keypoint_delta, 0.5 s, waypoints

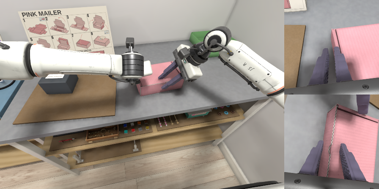R 95 391 422, -48 85 21, -25 -37 90, 38. L -40 383 456, -5 71 70, 97 -13 20, 13. Base. Head -9 49. Camera 1260, 0 75 66, 100 0 0

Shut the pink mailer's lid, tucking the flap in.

R526475515479480538502509470 L504474516498512487523510492 B500500500
